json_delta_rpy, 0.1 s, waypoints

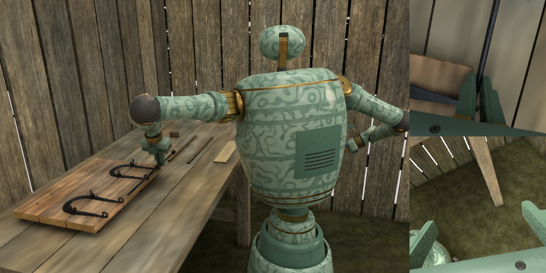R 338 -475 728, 57 62 -54, 68 -73 -13, 110. L 305 439 867, 24 -18 -95, -64 -77 -1, 7. Base. Camera -998 705 1448, 89 -32 -34, -35 -94 -5

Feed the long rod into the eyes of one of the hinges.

{"right": {"position": {"x": 0.1, "y": -0.2, "z": 0.4}, "rotation": {"roll": 0.1, "pitch": -0.2, "yaw": 0.0}}, "left": {"position": {"x": 0.5, "y": -0.8, "z": 0.0}, "rotation": {"roll": 0.3, "pitch": 0.2, "yaw": 0.3}, "grip": 0.00}}
